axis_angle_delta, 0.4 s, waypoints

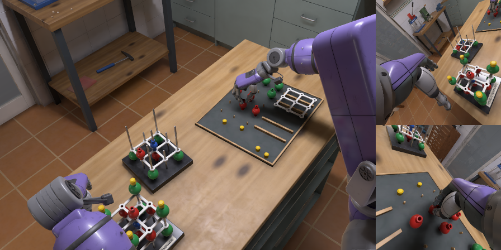R 442 -563 59, 4 1 -100, 97 24 4, 7, tips 15 33 124, 24 54 125, 7 57 126, -10 40 66. L 645 132 277, 0 0 -100, -62 79 0, 96, tips 15 12 123, 21 -106 124, 4 -106 125, -13 -107 122. Base. Camera 246 419 978, 28 -63 -73, -93 -35 -6

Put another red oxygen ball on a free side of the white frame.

right position: 0.0 0.0 2.5; rotation: 0.50 -0.42 -0.76 0.6; gripper: 0.0; thumb: 0.1 0.8 -0.2; index: 0.0 -0.2 -0.1; middle: -0.1 -0.5 -0.2; ring: 0.0 0.0 -0.5
left position: -0.1 0.0 0.1
base: 0.0 0.0 0.0
